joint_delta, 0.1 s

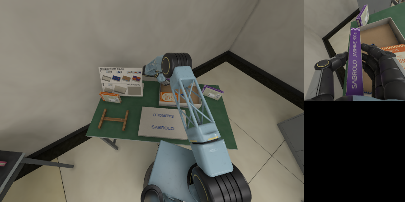R joints -31 70 11 69 -73 78 -102, 826 295 190, 42 -74 -52, -89 -22 -41, 26, tips 0 -25 175, 30 24 178, 0 24 178, -30 24 178. Torso joints 726. Base. Camera 8 226 1019, 52 17 -84, 32 -95 0

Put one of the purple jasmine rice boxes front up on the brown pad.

R500500500502498495505485t500519492i500488497m500488496r500489497 B500500500
